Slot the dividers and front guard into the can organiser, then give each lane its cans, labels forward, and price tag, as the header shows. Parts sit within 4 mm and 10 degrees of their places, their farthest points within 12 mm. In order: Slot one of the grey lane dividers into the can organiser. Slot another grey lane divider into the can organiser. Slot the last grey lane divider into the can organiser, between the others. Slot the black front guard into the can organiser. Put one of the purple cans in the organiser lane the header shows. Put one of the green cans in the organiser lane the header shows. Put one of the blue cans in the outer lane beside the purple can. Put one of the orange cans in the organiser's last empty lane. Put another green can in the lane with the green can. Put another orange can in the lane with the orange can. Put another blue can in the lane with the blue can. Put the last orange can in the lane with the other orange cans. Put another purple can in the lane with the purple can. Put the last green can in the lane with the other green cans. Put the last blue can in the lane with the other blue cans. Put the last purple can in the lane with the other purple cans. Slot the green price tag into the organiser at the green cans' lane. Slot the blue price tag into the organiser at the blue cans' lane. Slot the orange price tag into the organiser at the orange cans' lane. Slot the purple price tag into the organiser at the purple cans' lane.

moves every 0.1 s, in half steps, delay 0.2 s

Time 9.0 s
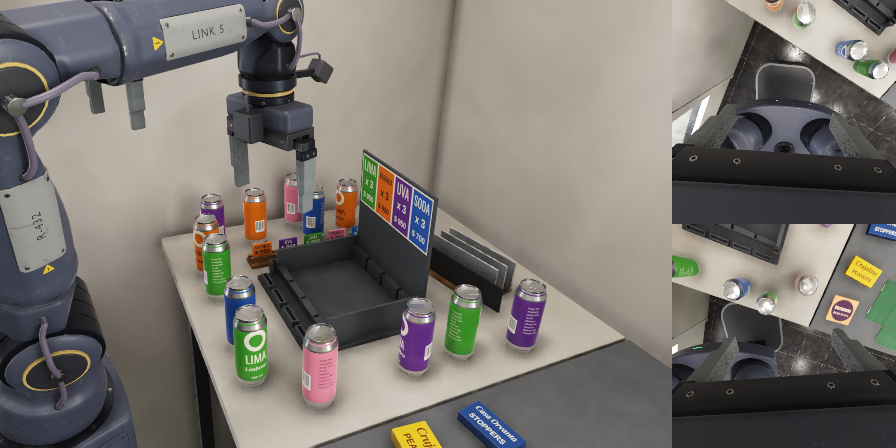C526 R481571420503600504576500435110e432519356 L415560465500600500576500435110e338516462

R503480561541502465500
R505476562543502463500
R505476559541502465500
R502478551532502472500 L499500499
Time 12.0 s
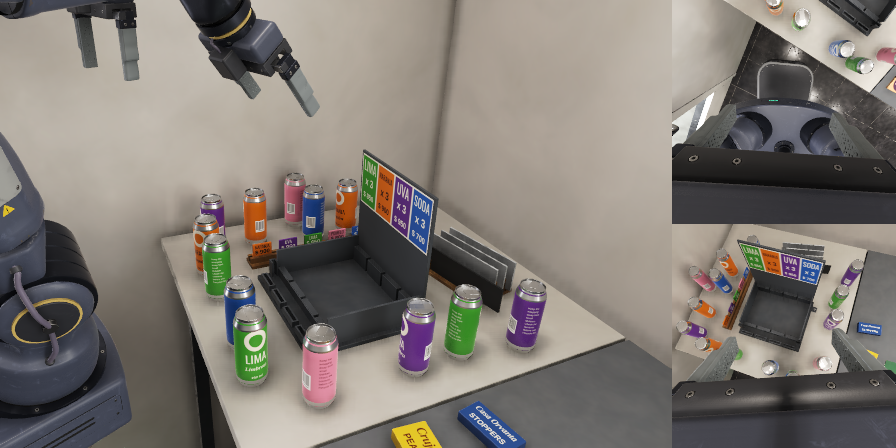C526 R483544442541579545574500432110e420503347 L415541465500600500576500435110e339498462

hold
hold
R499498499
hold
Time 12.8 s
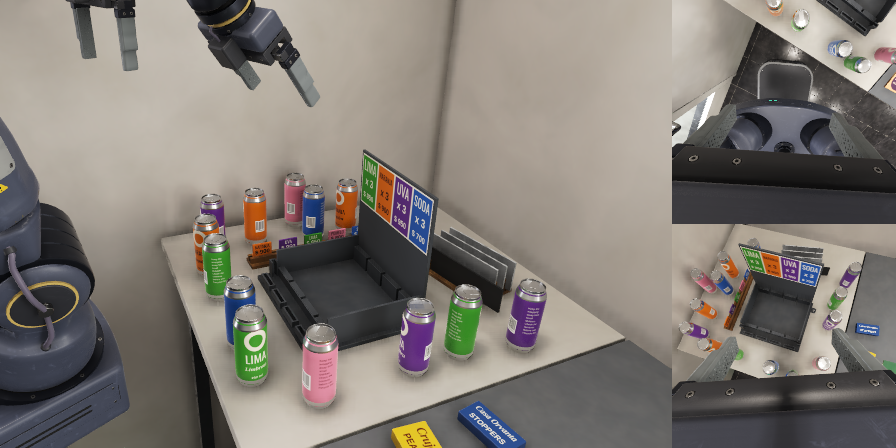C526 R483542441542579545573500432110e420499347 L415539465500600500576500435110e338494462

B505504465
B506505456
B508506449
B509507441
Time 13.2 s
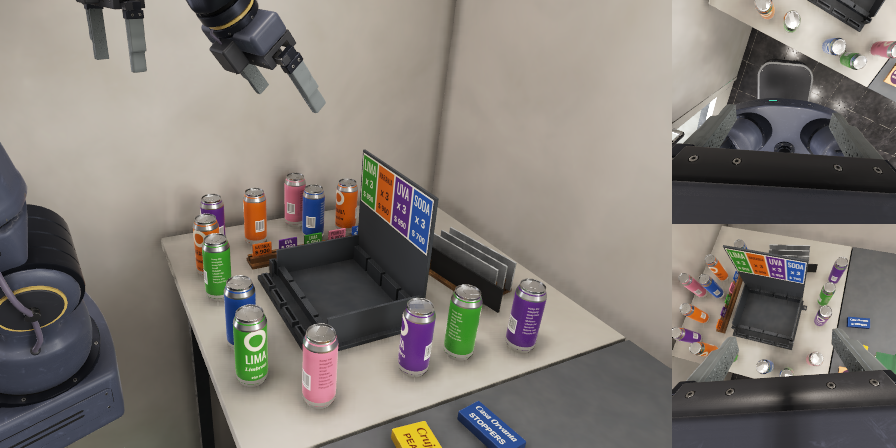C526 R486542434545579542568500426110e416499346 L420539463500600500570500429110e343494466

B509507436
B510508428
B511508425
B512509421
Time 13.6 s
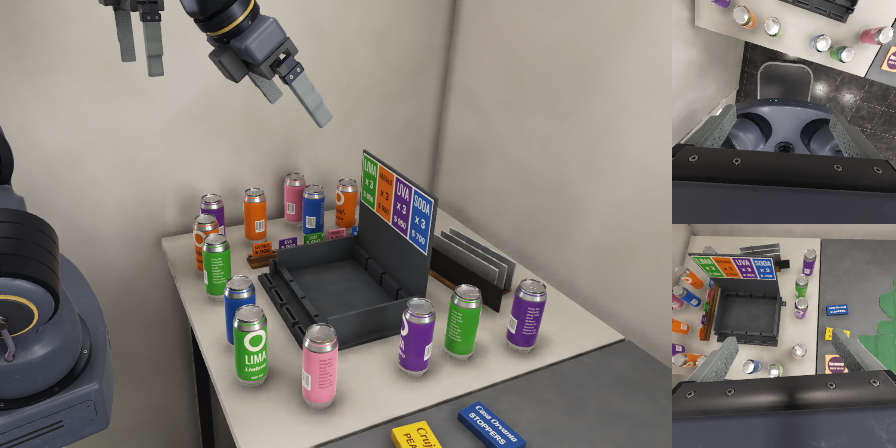C526 R491542418552579533554500416110e407499344 L431539458500600500557500418110e354494474

B512509418
B512509415
B513509412
B513510412
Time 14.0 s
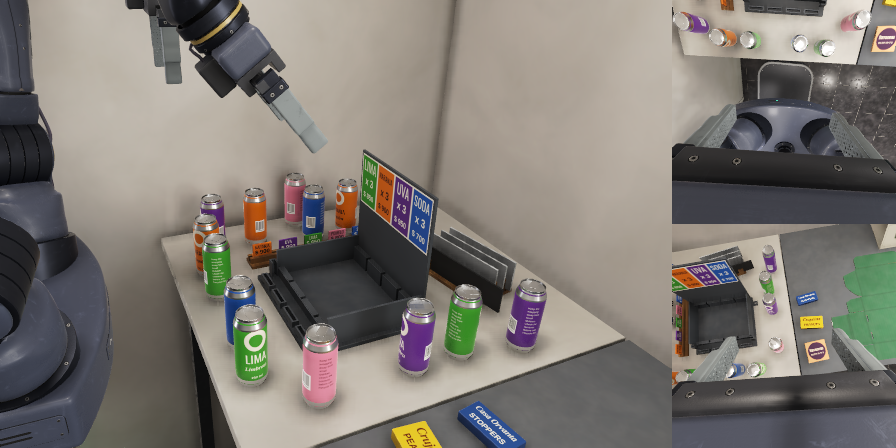C526 R492542397558579521533500406110e394499343 L443539449500600500536500407110e371494482

B513510412
B512509416
B513509416
B512509418
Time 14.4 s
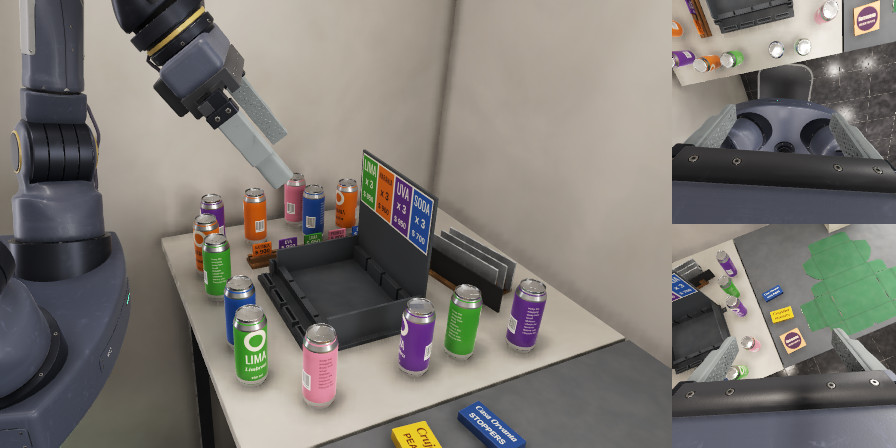C526 R488542374561579506509500400110e379499346 L453539437500600500512500401110e392494486

B512509422
B510508428
B510507433
B509506439
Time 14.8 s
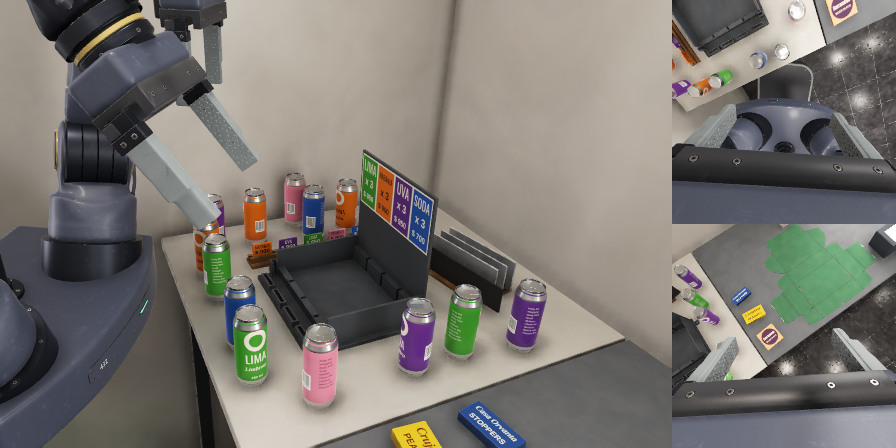C526 R479542354561579492486500401110e367499351 L459539423500600500490500401110e411494485

B508506448
B506505454
B505505461
B504503471
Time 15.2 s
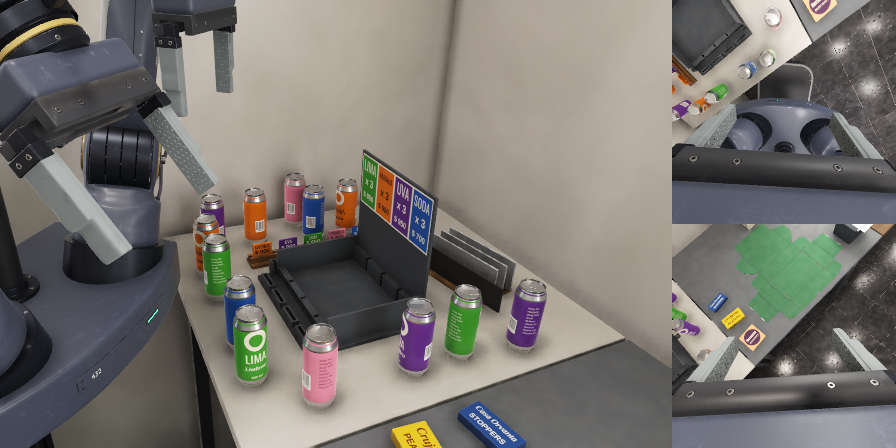C526 R470542340559579482470500405110e358499357 L462539412500600500473500404110e426494481

B503503480
B502501489
hold
hold
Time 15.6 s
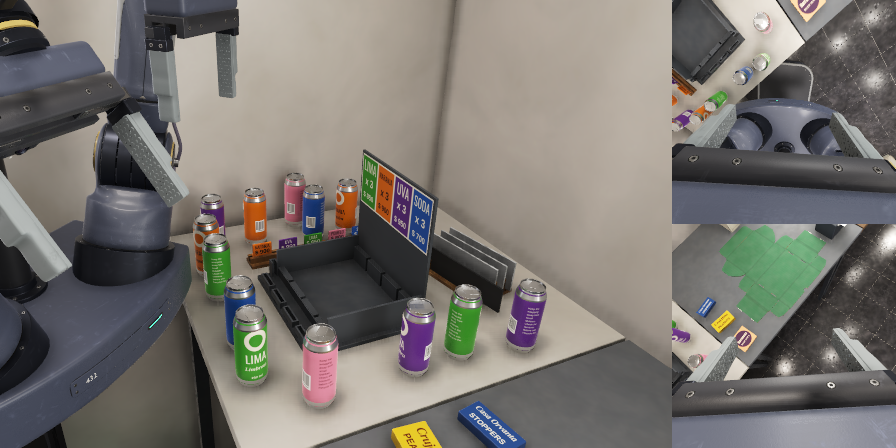C526 R465542335557579477462500407110e354499361 L463539407500600500466500406110e433494478

hold
hold
hold
B505505499
B512513498
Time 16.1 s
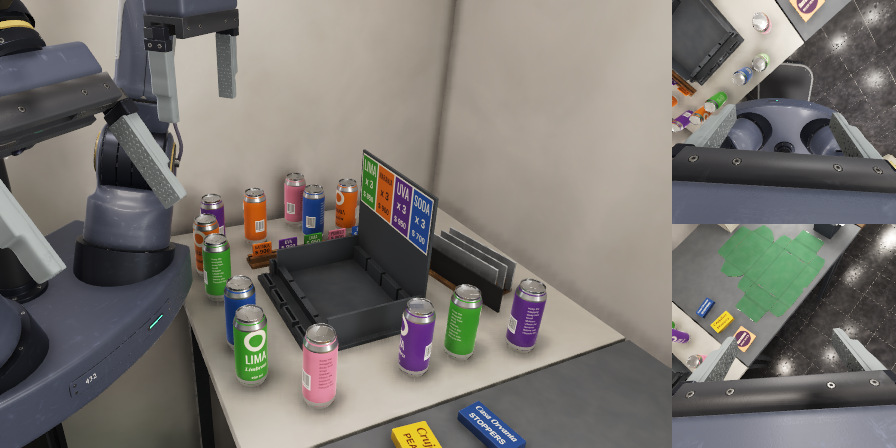C526 R465542335557579477462500407110e354499361 L463539407500600500465500406110e433494478

B516518497
B513515498
hold
hold
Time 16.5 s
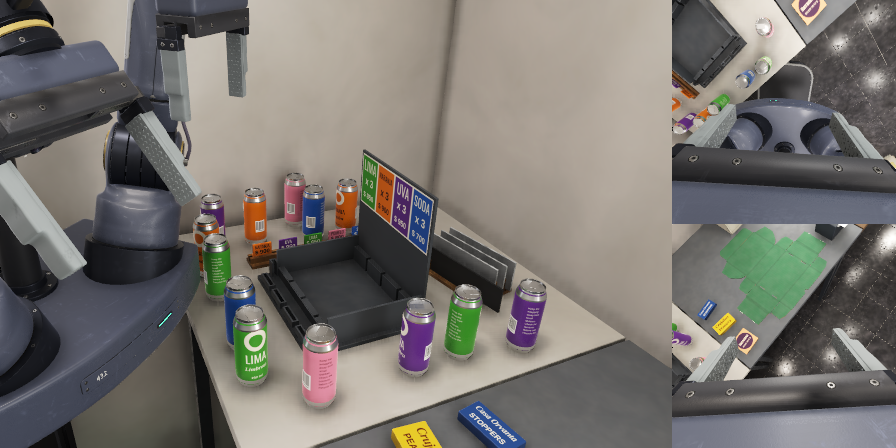C526 R469541337557579477462500408110e359499364 L467538409500600500465500406110e438494480

hold
hold
hold
hold
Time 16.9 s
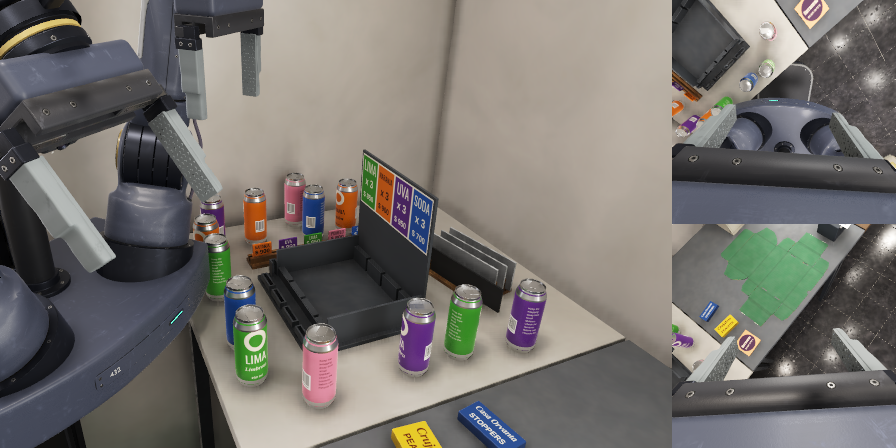C526 R471541338557579477462500408110e361499365 L469538410500600500465500406110e440494481

hold
hold
L507504513500500500460
L521512525499502499460
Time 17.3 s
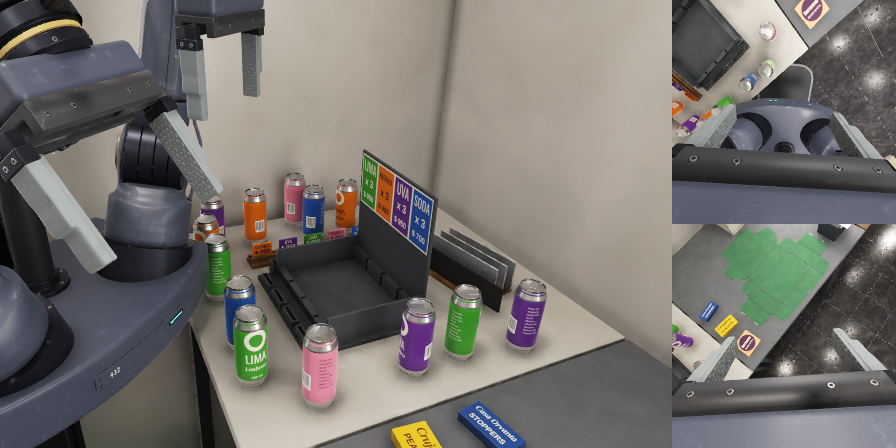C526 R471542338557579477462500408110e361499365 L470539410500600500465500406110e440494481

L538524544500504497460
L553534558498506496500
L563540570498506496460
L569542576497506494460
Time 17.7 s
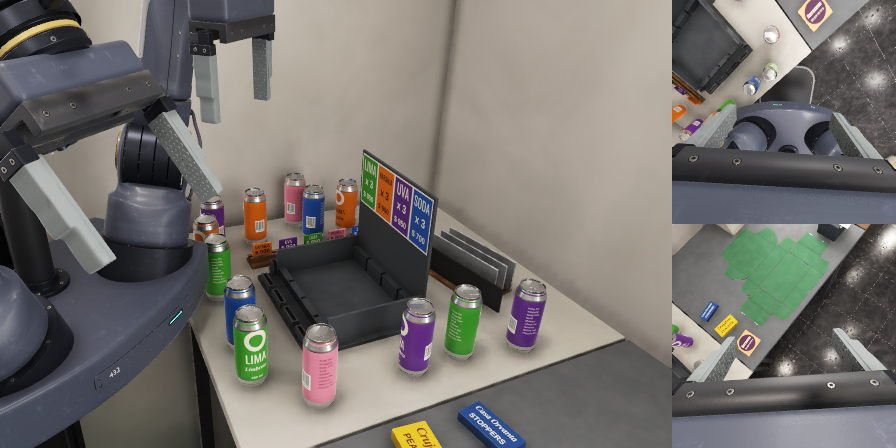C526 R471542338557579477462500408110e361499365 L474541414501600500464500407103e440495485

L572542579497508494460
L570542577498510493460
L570542577498510493468
L570544577497510492500
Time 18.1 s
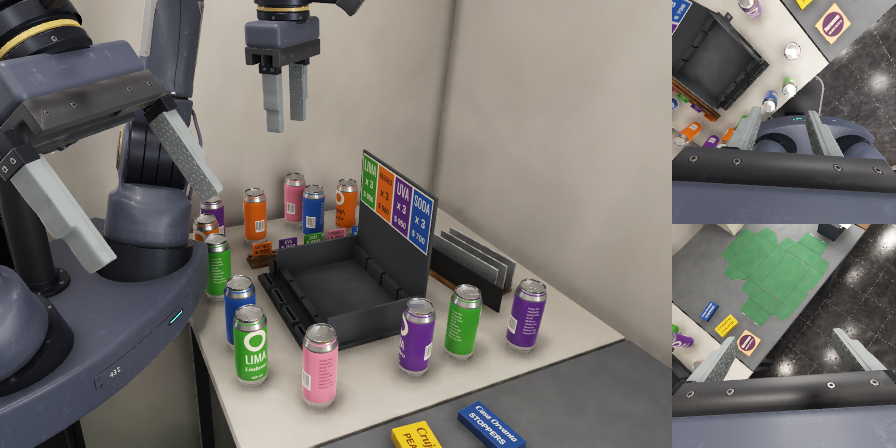C526 R471541338557579477462500408110e361499365 L488550429504600498459500409045e439496493

L570542574497510492500
L570542574497512492500
L570542574496512493500
L570544574494512492500
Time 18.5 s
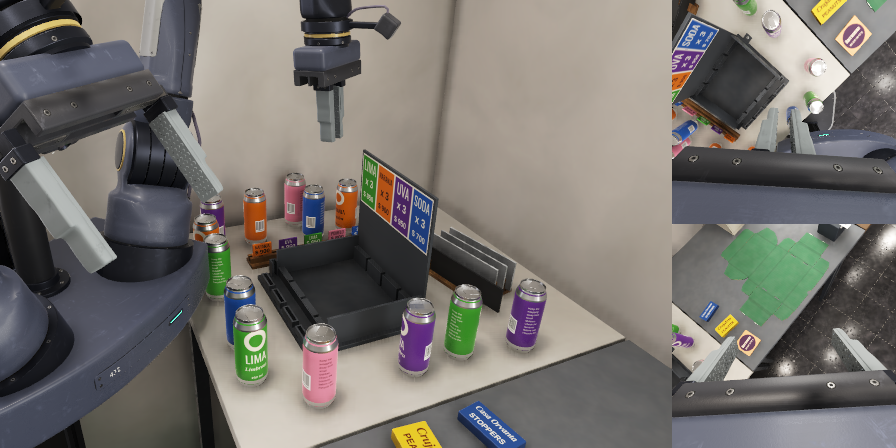C526 R471541338557579477462500408110e361499365 L503559445509600495452500412013e438497497

L572542576495512490500
L570542577495512490500
L570542574495512490500
L570542574494514492500
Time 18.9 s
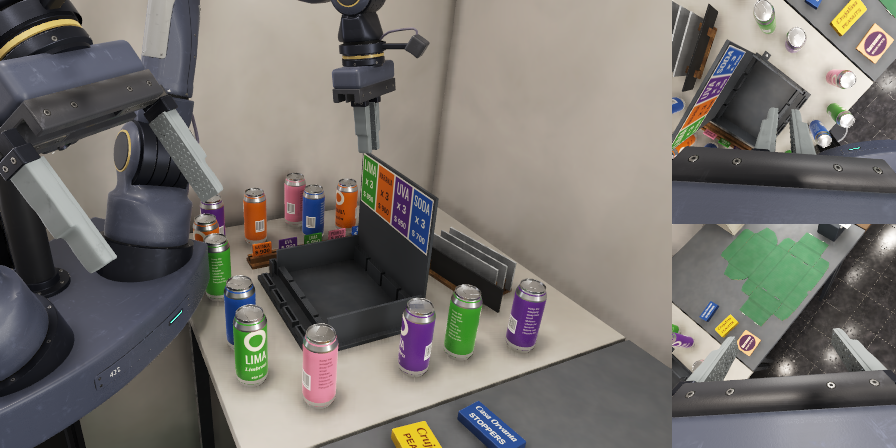C526 R471541338557579477462500408110e361499365 L518568460513599491445500417013e439497496

L572542576494514492500
L570542574494514492500
L572542576495512490500
L570542574495512490500
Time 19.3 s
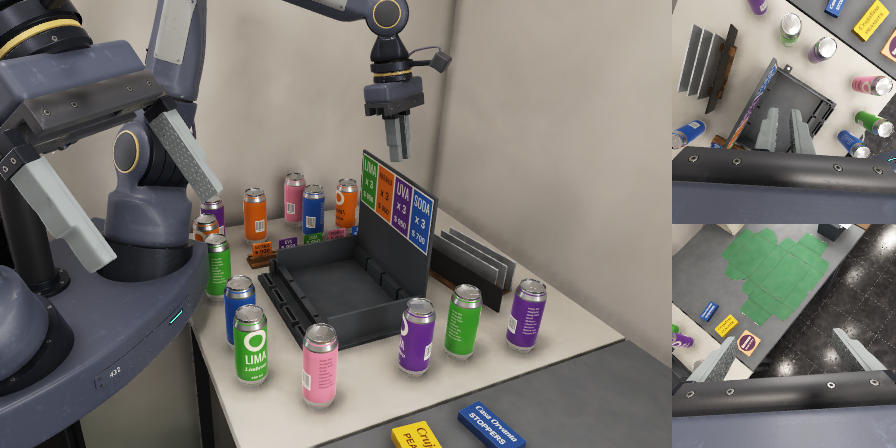C526 R471541338557579477462500408110e361499365 L532577475517597485437499422013e448497491

L570544574494514492500
L569544573496514493500e585544500
L569546573496512493500e585552509
L567548572494512492500
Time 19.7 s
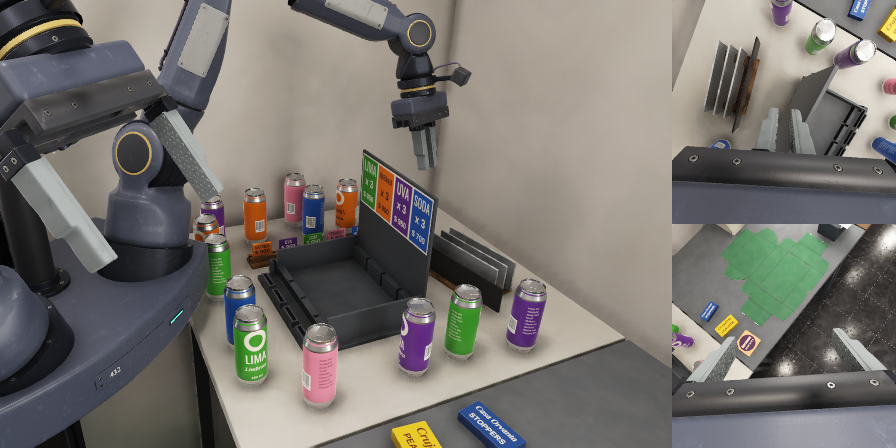C526 R471541338557579477462500408110e361499365 L547586490521596480431500428013e463503488

L561552569493510493500
L560558568494510495500
L558564561494510495500
L555570558494510495500
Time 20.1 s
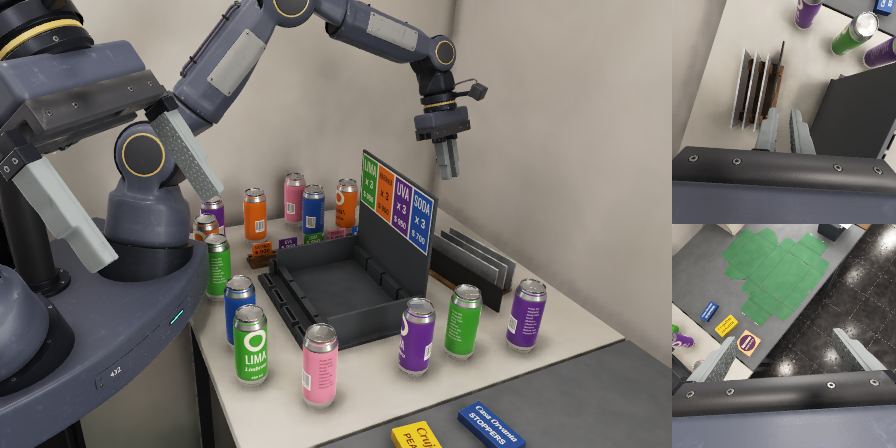C526 R471541338557579477462500408110e361499365 L562597505522594474425500434013e480515492

L550578552496508496500
L542584548497508494500
L532586533497506494500
L522584523496506496500
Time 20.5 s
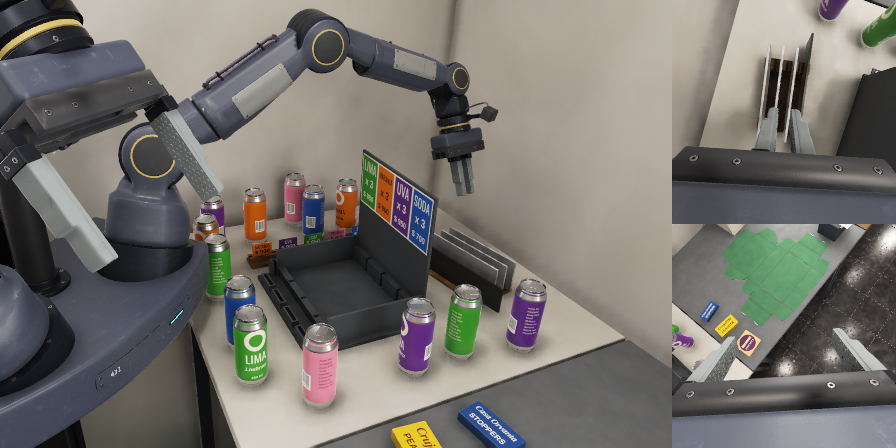C526 R471541338557579477462500408110e361499365 L574612518523592469420499440013e494535501

L512566511
L504546504500502497500
L500520500
hold
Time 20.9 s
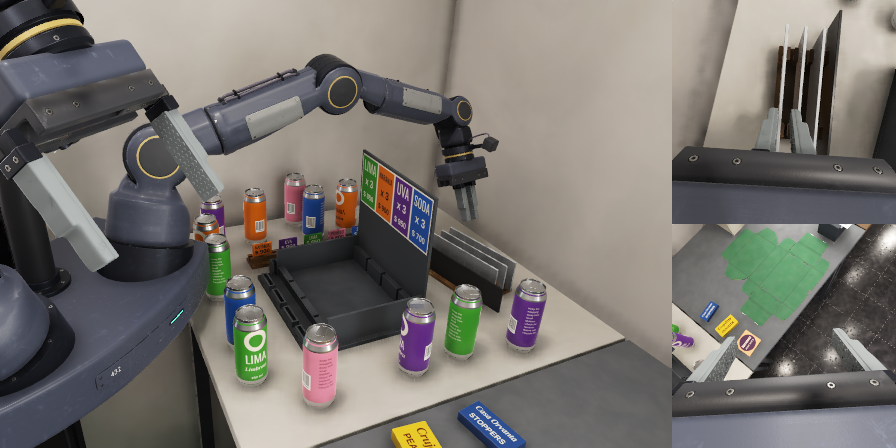C526 R472541338557579477462500408110e361499365 L579629523523591465418499443013e499553507

hold
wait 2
L497496497
L494494497
hold
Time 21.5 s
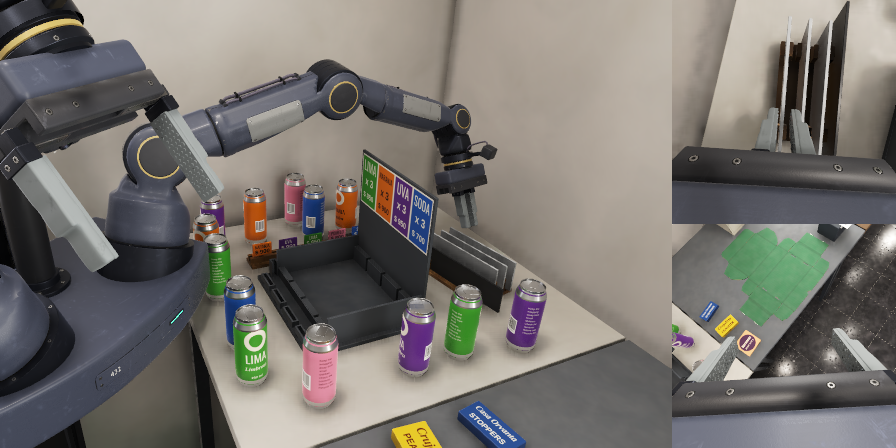C526 R471541338557579477462500408110e361499365 L579632523524591465418500443013e500555508

hold
L499498499
hold
L501500496
L504506490
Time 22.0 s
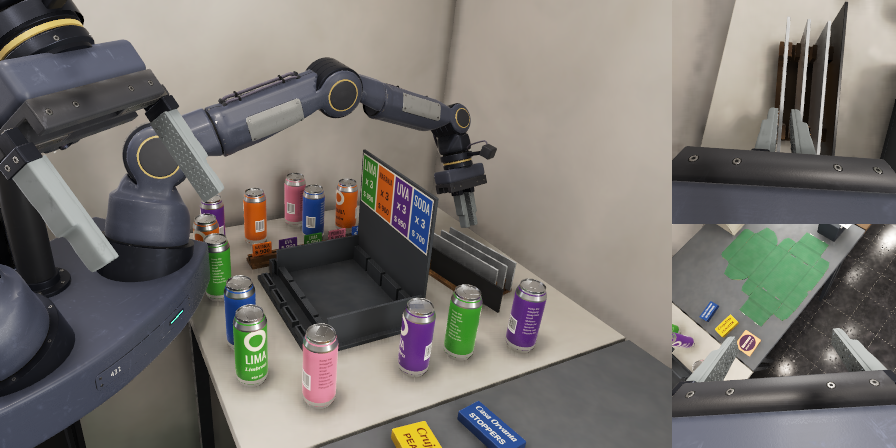C526 R471541338557579477462500408110e361499365 L579631523524591465418500443013e500554507

L509518481
L518532473
L523538467
L522544465
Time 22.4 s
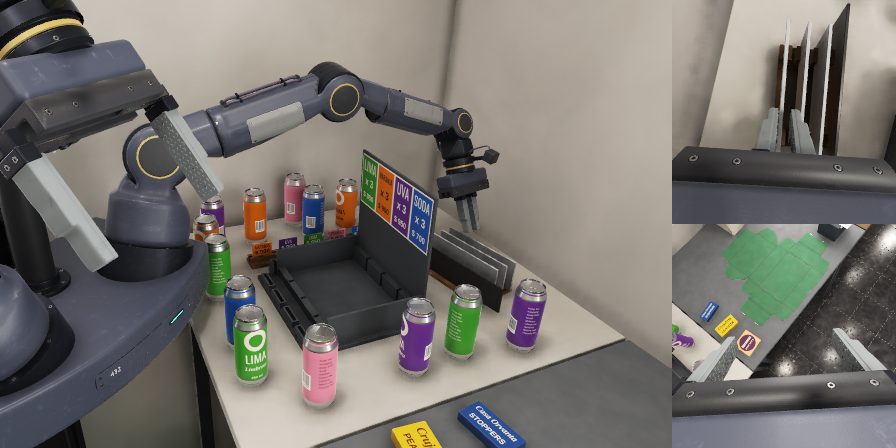C526 R471541338557579477462500408110e361499365 L581634521524591465417500444013e500555507

L518542470
L511532483500500500500
L504518493
hold
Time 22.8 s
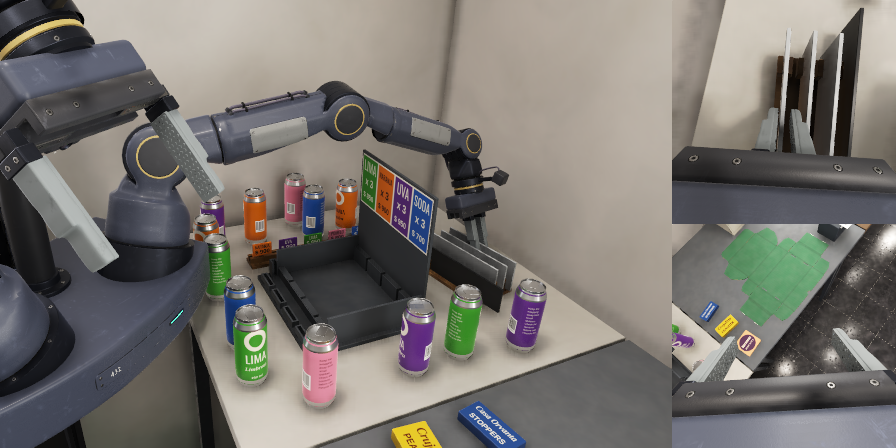C526 R471541338557579477462500408110e361499365 L585643514524591465417500444013e504564504

hold
hold
L497498500500500500487
hold
hold
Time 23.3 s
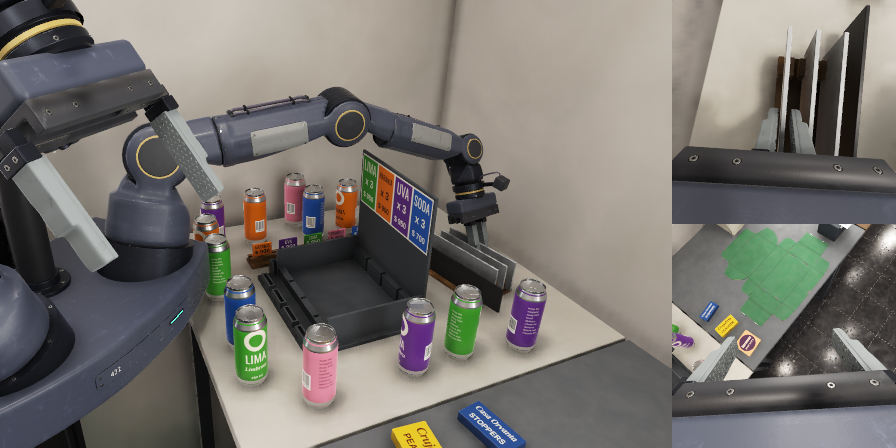C526 R471541338557579477462500408110e361499365 L586645514524591465417500444013e504566504

hold
hold
hold
L497496497
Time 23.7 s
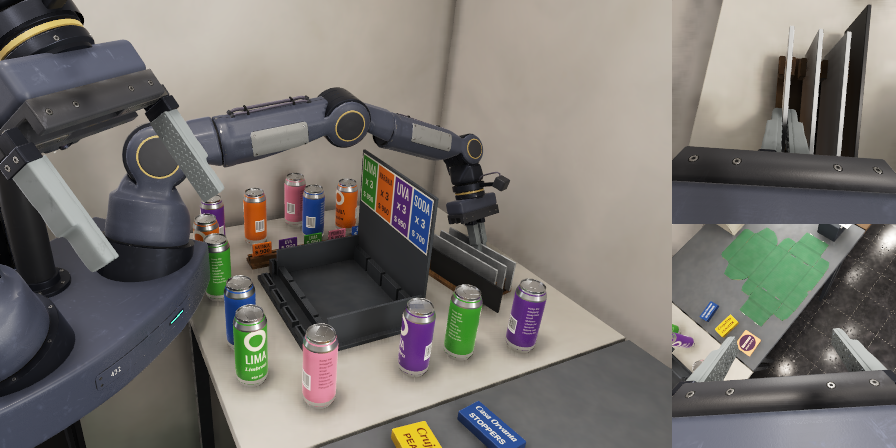C526 R471541338557579477462500408110e361499365 L586645514524591465417500444004e504567504

L499484499
L499466499
L497436500
L496412499
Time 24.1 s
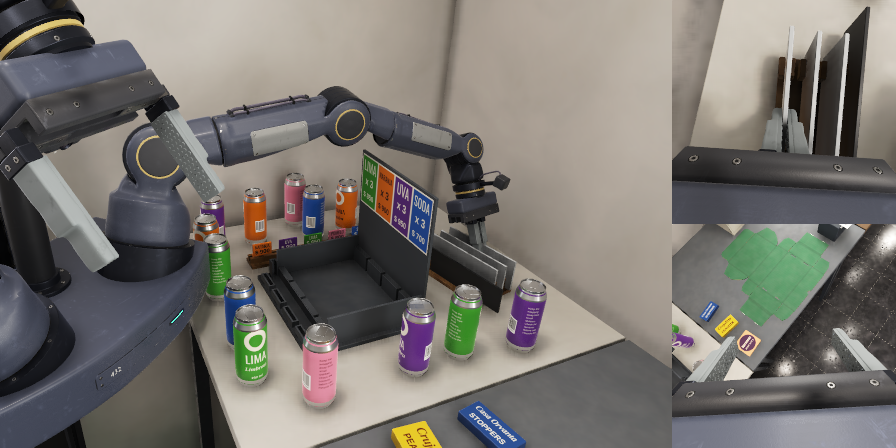C526 R472541338557579477462500408110e361499365 L586643514524591465417500444004e504566504

L494394497
L493386496e490442488
L490382496
L486384492
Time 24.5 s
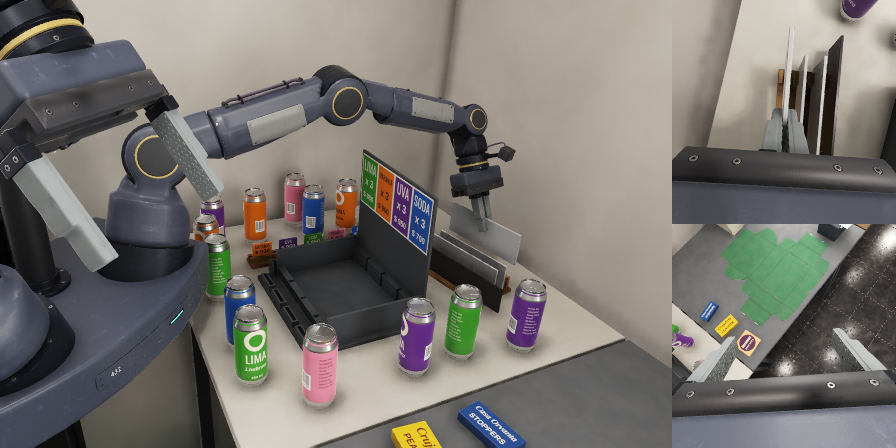C526 R471541338557579476462500408110e361499365 L585626514524591465417500443004e502556503

L479388491
L471388490500498500500
L463388487500492500500
L454394482500486500500
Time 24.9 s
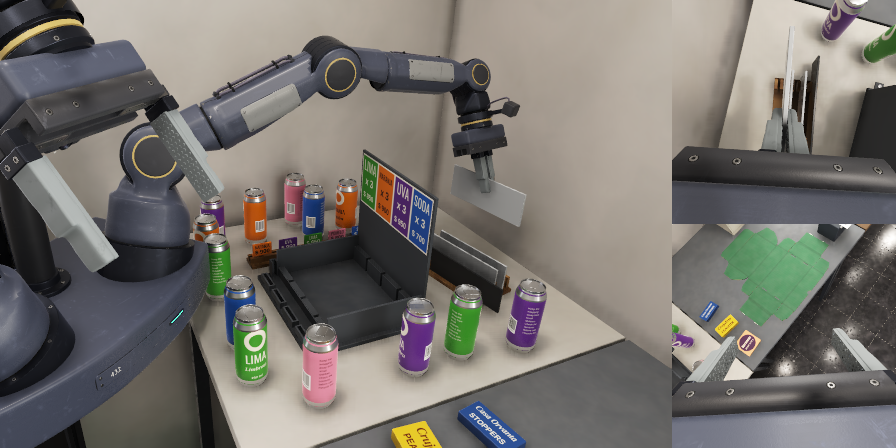C526 R471541338557579476462500408110e361499365 L583603513524591465418500443004e498543501

L446400476500480500500
L436408475500478500500
L426420471500476500500
L417428468500474500500
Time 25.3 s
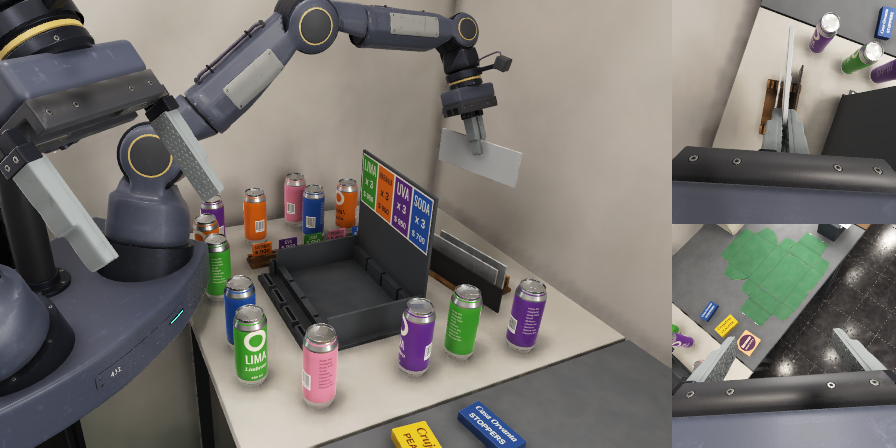C526 R471541338557579476462500408110e361499365 L573582509528591468424500434004e487524497

L410440464499472501500
L404448465499470501500
L401456465499468501500
L401458462500468500500
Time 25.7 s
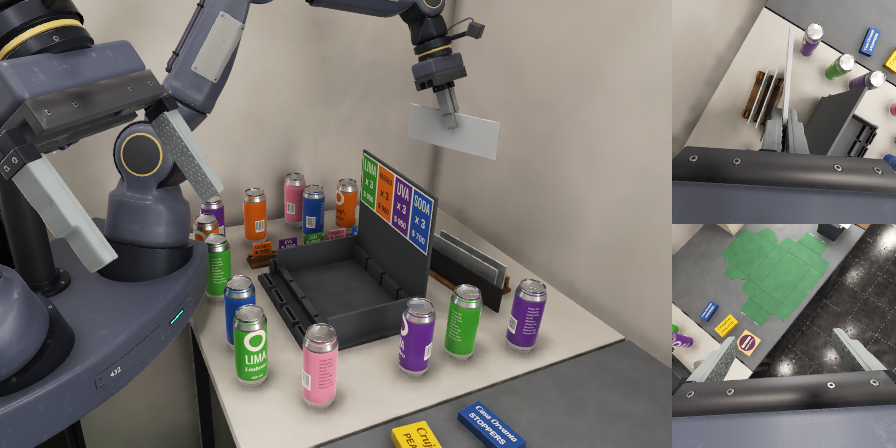C526 R471541338557579476462500408110e361499365 L556569503534590474439500421004e466505493

L400462461500466500500
L401464459500466503500
L400470455500464503500
L405480449499464501500
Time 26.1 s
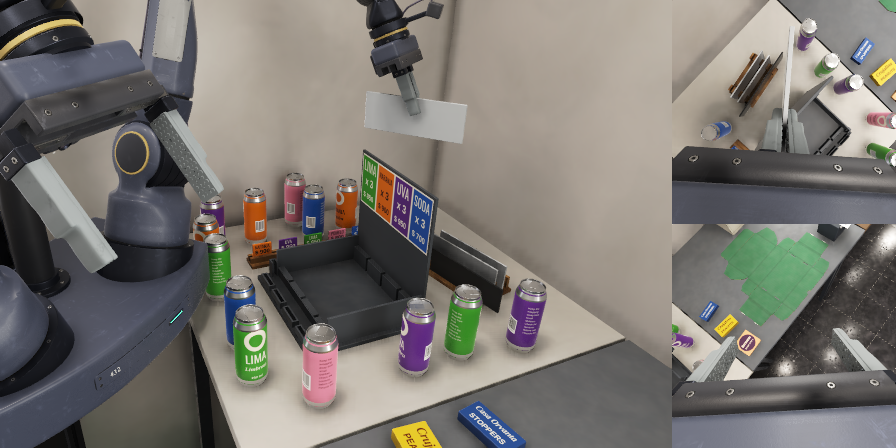C526 R471542338557579477462500408110e361499365 L537561495539590483459500409004e439498498

L419498434500464500500
L437516421499464501500
L461540416500466503500
L479560426499466501500
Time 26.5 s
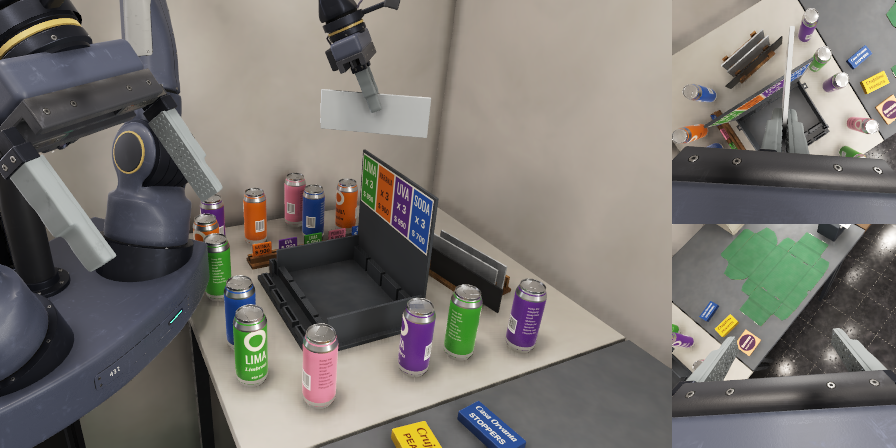C526 R471541338557579477462500408110e361499365 L519558484542590493482501402004e419501508

L493584446499466501500
L498600468499466501500
L497610486500468500500
L497610494499470499500
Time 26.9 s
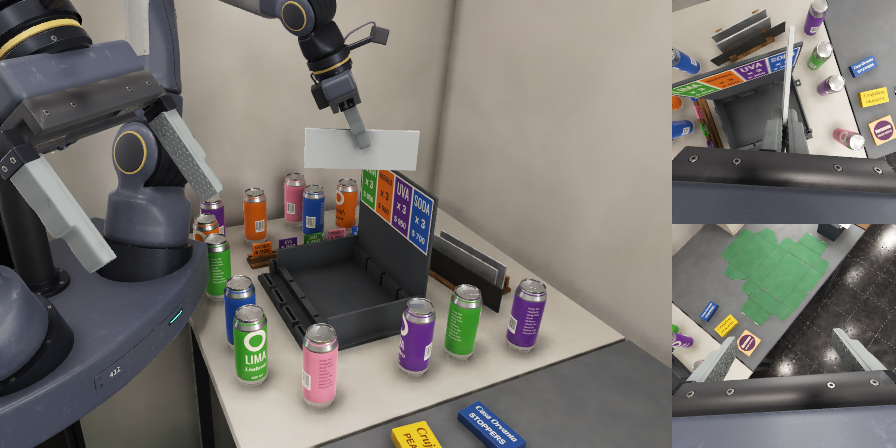C526 R471541338557579477462500408110e361499365 L515572471542591503506500400004e422500506

L496612502499472499500
L497612503500474500500
L497612503500476500500
L497610503500476500500
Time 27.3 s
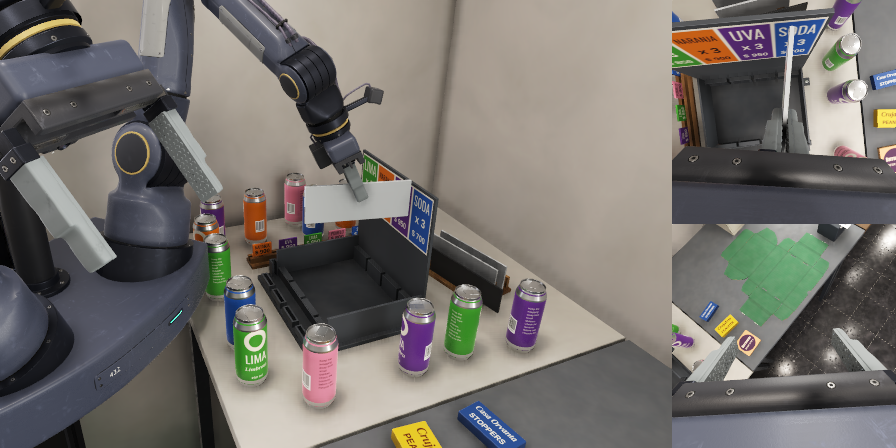C526 R471541338557579477462500408110e361499365 L515595470541591511526500404004e435498500

L497604503499480499500e599516442
L499596501499486499500e594522441
L497572500
L496550502500496500500
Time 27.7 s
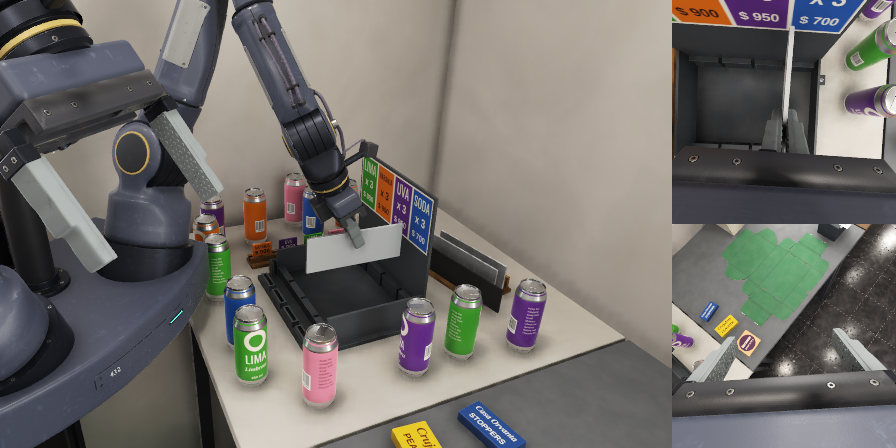C526 R471541338557579477462500408110e361499365 L515618470539591517540500409004e456500490

L497524500
hold
L499498501
hold
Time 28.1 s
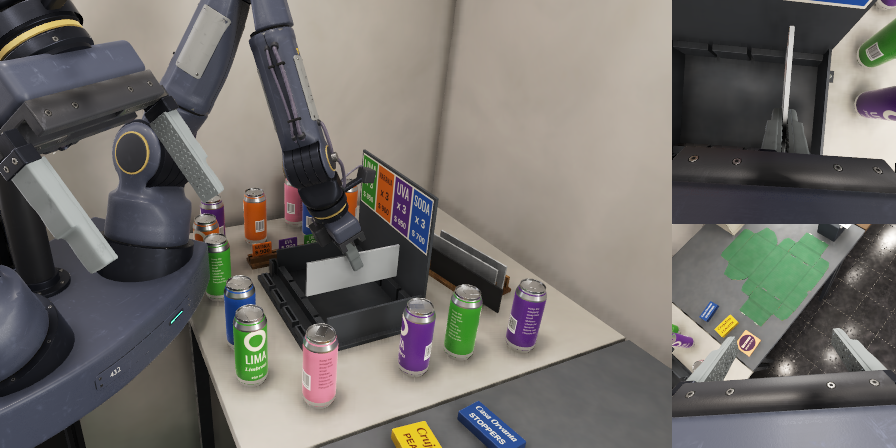C526 R471542338557579477462500408110e361499365 L515627470538591518543500410004e467504482

L499500501
L504508504
L511518505
L514530508
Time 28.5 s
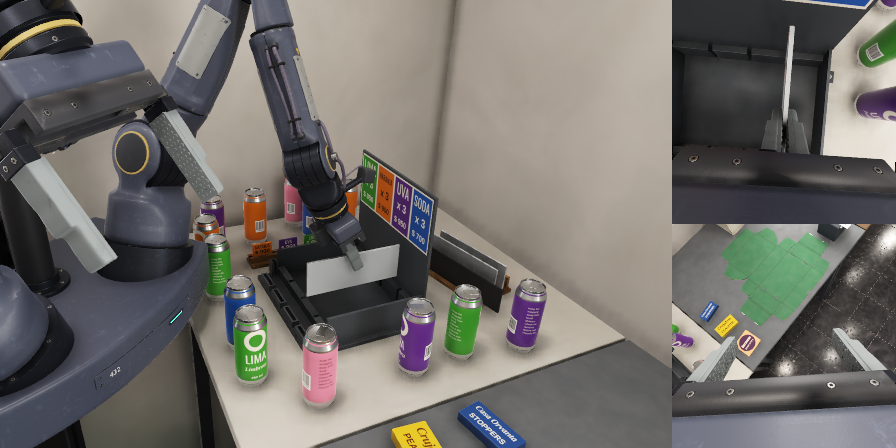C526 R471541338557579477462500408110e361499365 L515628470538591518543500410004e467504482

L517536508
L511536505
L506532503
L499534501
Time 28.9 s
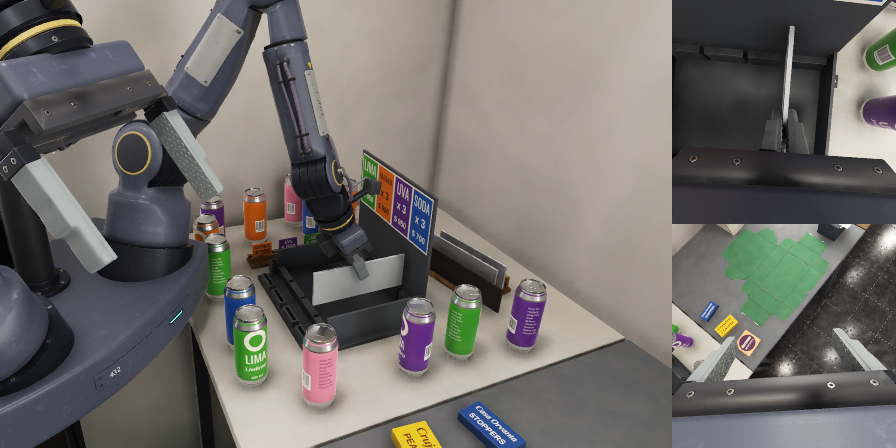C526 R471542338557579477462500408110e361499365 L518634471538591518543500410004e474507480

L497540500
L497542500
L499540501
L499520501
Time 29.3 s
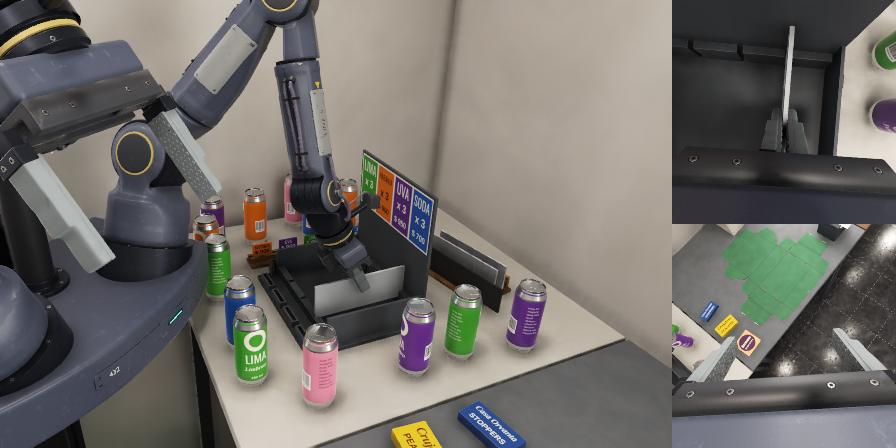C526 R471541338557579477462500408110e361499365 L518641471539590519543500410004e481513479

L497502500
hold
hold
hold
L497498500499500501500
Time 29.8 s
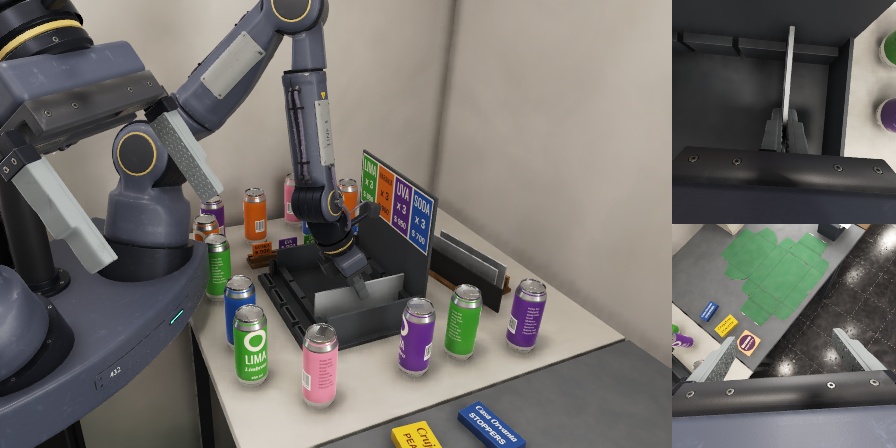C526 R471542338557579477462500408110e361499365 L518644472539590518543500409004e485516479

L497498500499500501510
hold
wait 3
L499498501
L499496501
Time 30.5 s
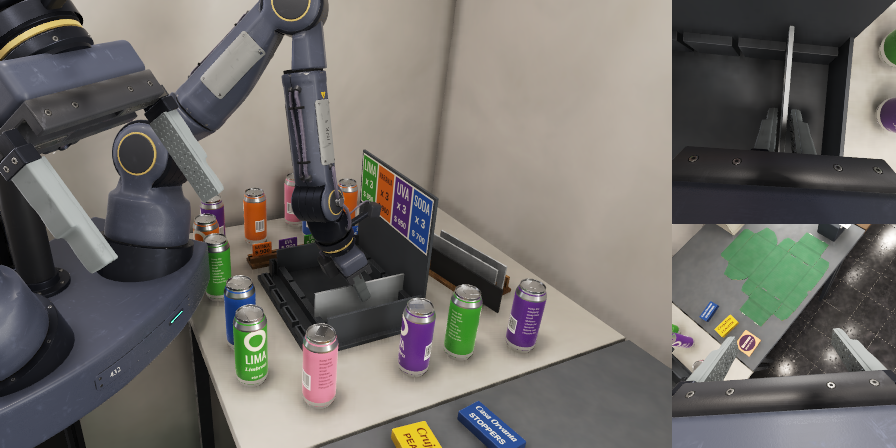C526 R471541338557579477462500408110e361499365 L518644471538591518543500410014e485516479

L499484501
L497468500
L497440500
L499416501
